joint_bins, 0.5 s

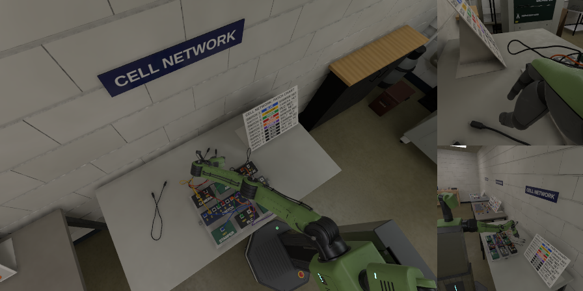R joints 33 55 36 -115 165, 248 -719 946, -26 -51 -82, -91 41 3, 14, tips 15 26 124, 15 68 126, 7 43 74, -10 41 66. Torso joints 735. Base. Camera 455 -303 2116, -19 -38 -91, -92 40 2

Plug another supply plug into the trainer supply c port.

129 129 125 130 129 39 128 128 128 128 128 128 128 128 128 128 128 128 128 185 125 109
